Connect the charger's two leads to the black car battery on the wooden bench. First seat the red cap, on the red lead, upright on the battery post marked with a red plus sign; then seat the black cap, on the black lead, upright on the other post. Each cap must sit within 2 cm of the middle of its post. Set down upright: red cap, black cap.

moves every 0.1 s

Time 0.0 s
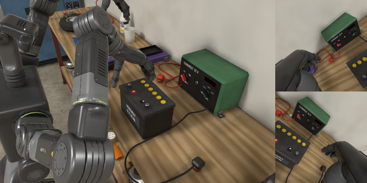C536 R493590393500600500587500549096t515488623i521606624m504606625r487607622l472604602e473584315 L473569469500600500413500451096t515512623i521394624m504394625r487393622l472396602e395559496

R499499501 L499499501m500501500r500501500
R503503500t500506501i500494501m500494500r500494500l500496502 L502504504500501500500t500494501i500506501m500506500r500506500l500504502
R510510497t500510501i500490501m500489500r500489500l500492504 L507511508500503499500t500490501i500510501m500511500r500511500l500508504
R520521494500499499500t500510503i500494502m500495500r500494500l500496502 L514522514500506499500t500490503i500506502m500504500r500506500l500505503
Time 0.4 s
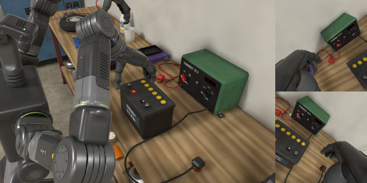C536 R495593393500600500587500549088t515495624i521598626m504599625r488599622l472599605e473586315 L475572470500600500412500453088t515505624i521402626m504402625r488401622l472401605e395560498

R530530491t500503500i500499500r500499500l500502499 L522533520501510498500t500497500i500502500m500501500r500501500l500498499
R537537489501498498500t500502500i500498500m500497500r500498500l501500500 L527541525501514498500t500499500i500501500m500501500r500502500l500499500
R541541487501498498500t500510501i500494500l500497502 L530545528501516497500t500489501i500506500m500505500l501503501e506529533
R542542487501498497500t500500499i500505499m500498500r500498500l500501499 L530545528501518496500t500500499i500499499m500502500r500502500l500503501e505531531
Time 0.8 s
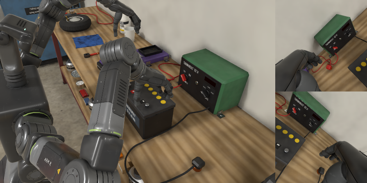C536 R510607388502600501586498551077t515502625i521591628m504596625r488596622l472598605e475597309 L486588480503600501405503470078t515498625i521405626m504404625r488404622l472402606e398569509

R541542486501498497500t500499500i500507498m500499500r500499500l500499501 L529545528501519495500t500496500i500501500m500501500r500501500l500502501e506533530
R540541486501498497500l500498501 L528545527500520496500t500489500i500506501m500503500e508537528
R541541486502497497500l500498501 L528544527500520496500t500503500i500501500m500501500l500502501e509538525
R541543486 L529545527500521495500l500501500e511540522
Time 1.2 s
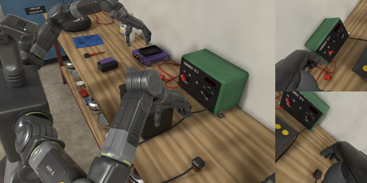C536 R527624383505600503584494554082t515498625i521595627m504596625r488596622l472597606e475608304 L498606490508600501400509497073t515495625i521408626m504406625r488404622l472404607e400583519

R541543486502498497500i500504498 L529543527500520495500e512540518
R539542486501498497500t500508501i500504499m500497500 L528543527499520495500t500504499l500499500e513539514
R538543487501498497500t501520501i500498501m500494500 L528544527499520496500
R535543488501498498500t500499499i500504498m500501500 L528545527499520496500
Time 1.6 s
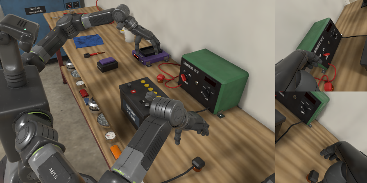C536 R543641379507600505582491556068t515510626i521595627m504592625r488596622l472596606e474615301 L509622501514599497404514523082t515502624i521405626m504405625r488404622l472403606e405598525

R533544489m500502500 L529546527499519496500
R527538491i500503498 L529547527498518496500
R518529494501500499500t500496500i500500499 L529546527498517496500
R508517497t500498500i500497500 L526546525499514497500
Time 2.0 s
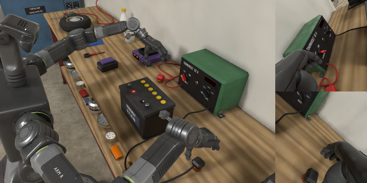C536 R553655376508600506582490557082t515499625i521597625m504595625r488596622l472596606e475618302 L521641511517598490413519545082t515502624i521405626m504405625r488404622l472404606e416614523

R502507499 L524543522500510497500
R499500500 L519538518500506498500
L514529513
L507520508
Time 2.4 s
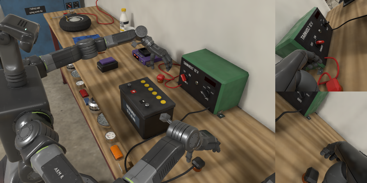C536 R553657375508599506582490557082t515498624i521595625m504595625r488596622l472596606e475619302 L528655517518598488417521551082t515502624i521405626m504405625r488404622l472404606e429621511

L502509504
hold
hold
L498498501
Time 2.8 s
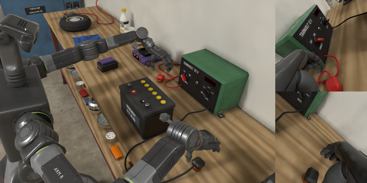C536 R553656375508599506582490557082t515498624i521595625m504595625r488596622l472596606e475619302 L529656518518598489417521551082t515502624i521405626m504405625r488404622l472404606e431622508

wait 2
L498499500
hold
R498498501
R497497501
